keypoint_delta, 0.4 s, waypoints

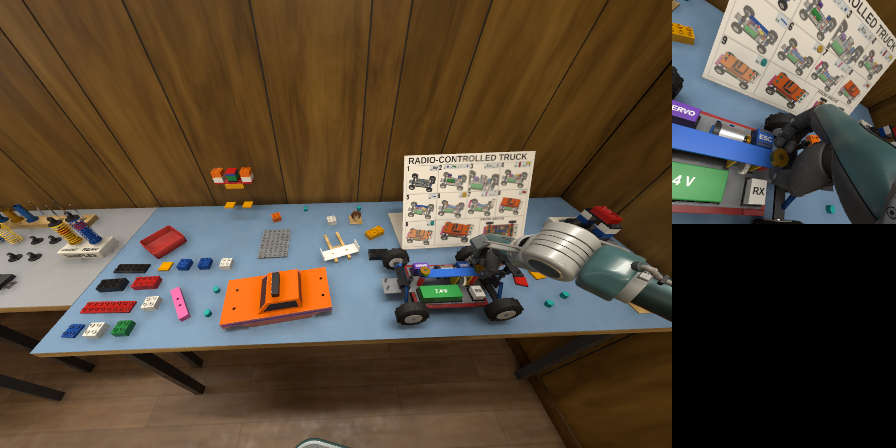R 362 462 343, 1 100 3, 24 -3 97, 25, tips 14 27 125, 24 66 125, 6 67 125, -10 43 56, -22 42 51. Base. Camera 1392, 0 67 74, 100 0 0

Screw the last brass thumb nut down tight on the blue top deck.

R503499500523499496468500502t500499500i500503500m500501500r500498506l501498505 B500500500
